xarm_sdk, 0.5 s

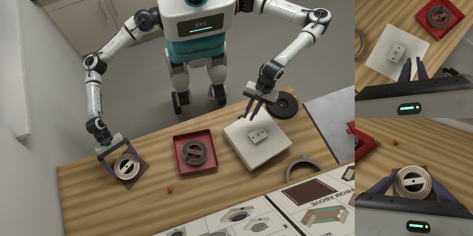R 638 -466 40, 64 27 -72, 39 -92 0, 123. L 536 137 135, 30 -28 -91, -57 -82 6, 18. Base. Camera 899 -143 1181, -37 -3 -93, 17 98 -10
right.set_servo_cartesian([637.7, -466.1, 40.4, 179.9, -43.9, 23.3])
right.set_gripper_position(816)
left.set_servo_cartesian([536.0, 136.6, 135.5, 176.2, -23.8, -33.5])
left.set_gripper_position(119)
base.move(0.0, 0.0, 0.0)

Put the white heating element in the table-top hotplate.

right.set_servo_cartesian([637.7, -466.1, 39.4, 179.9, -43.8, 23.3])
right.set_gripper_position(750)
left.set_servo_cartesian([497.3, 253.7, 119.8, 178.0, -11.7, -28.3])
